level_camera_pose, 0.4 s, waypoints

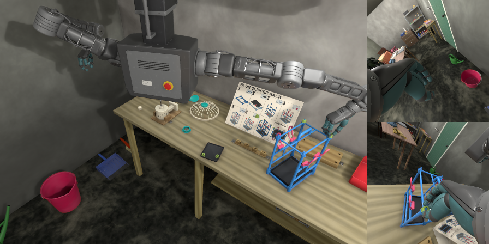R 681 780 848, 0 100 -1, -99 0 -11, 12, tips 15 33 124, 24 60 125, 6 60 125, -10 43 56. L -586 625 1309, -1 100 0, 56 1 83, 26, tips 15 -26 124, 24 -68 126, 6 -67 125, -10 -40 66. Base. Camera 1078, -2 63 78, 100 3 0
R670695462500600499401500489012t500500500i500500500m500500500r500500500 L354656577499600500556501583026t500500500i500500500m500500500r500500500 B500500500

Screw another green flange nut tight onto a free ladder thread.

R670695462501600499424500435026t500493500i500508500m500508500r500499502 L354656577499600500556501583027t500501500i500499500m500499500
